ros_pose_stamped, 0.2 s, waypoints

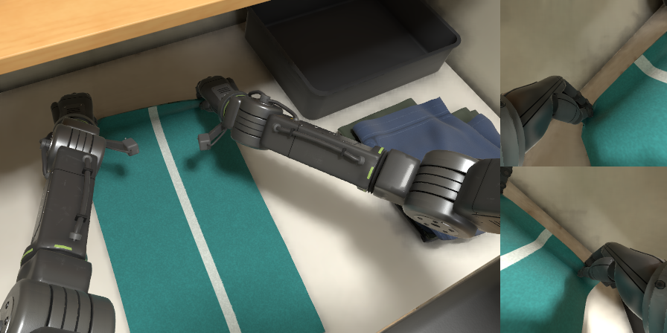R 630 -99 28, 34 -1 -94, 94 -4 34, 0, tips 14 46 103, 13 55 105, 5 38 53, -8 36 47, -18 35 43. L 678 110 33, 34 -8 -94, -92 21 -35, 0, tips 14 -32 104, 19 -42 105, 3 -41 106, -10 -39 103, -24 -40 92. Base. Camera 130 184 737, 41 -35 -84, -49 -87 13
right_pose: {position: {x: 0.6301, y: -0.0985, z: 0.0280}, orientation: {x: 0.709, y: 0.683, z: 0.124, w: 0.123}}
right_gripper: {position: 0.0000}
right_thumb: {thumb_x: 0.0142, thumb_y: 0.0458, thumb_z: 0.1027}
right_index: {index_x: 0.0134, index_y: 0.0549, index_z: 0.1048}
right_middle: {middle_x: 0.0049, middle_y: 0.0383, middle_z: 0.0531}
right_ring: {ring_x: -0.0084, ring_y: 0.0357, ring_z: 0.0473}
right_little: {little_x: -0.0182, little_y: 0.0354, little_z: 0.0431}
left_pose: {position: {x: 0.6784, y: 0.1096, z: 0.0327}, orientation: {x: -0.615, y: 0.769, z: -0.140, w: 0.108}}
left_gripper: {position: 0.0000}
left_thumb: {thumb_x: 0.0142, thumb_y: -0.0324, thumb_z: 0.1044}
left_index: {index_x: 0.0186, index_y: -0.0420, index_z: 0.1055}
left_middle: {middle_x: 0.0034, middle_y: -0.0408, middle_z: 0.1059}
left_ring: {ring_x: -0.0103, ring_y: -0.0385, ring_z: 0.1025}
left_little: {little_x: -0.0236, little_y: -0.0398, little_z: 0.0918}
base: {forward: 0.0000, left: 0.0000, turn_left: 0.000}

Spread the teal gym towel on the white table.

right_pose: {position: {x: 0.6284, y: -0.0992, z: 0.0307}, orientation: {x: 0.710, y: 0.679, z: 0.129, w: 0.135}}
right_thumb: {thumb_x: 0.0202, thumb_y: 0.0814, thumb_z: 0.0760}
right_index: {index_x: 0.0208, index_y: 0.0166, index_z: 0.0817}
left_pose: {position: {x: 0.6738, y: 0.1096, z: 0.0388}, orientation: {x: -0.613, y: 0.767, z: -0.149, w: 0.118}}
left_thumb: {thumb_x: 0.0189, thumb_y: -0.0721, thumb_z: 0.0772}
left_index: {index_x: 0.0142, index_y: -0.0165, index_z: 0.0906}
left_middle: {middle_x: 0.0046, middle_y: -0.0275, middle_z: 0.0978}
left_ring: {ring_x: -0.0103, ring_y: -0.0384, ring_z: 0.1025}
left_little: {little_x: -0.0235, little_y: -0.0397, little_z: 0.0918}
base: {forward: 0.0002, left: 0.0000, turn_left: 0.000}
